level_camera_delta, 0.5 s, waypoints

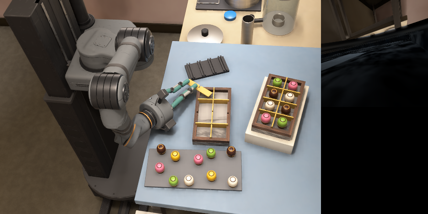R -25 1055 873, 66 19 72, -70 50 51, 24. Base. Camera 1947, -10 80 60, 99 12 0

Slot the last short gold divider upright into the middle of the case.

R506503507500500500500 B500500500
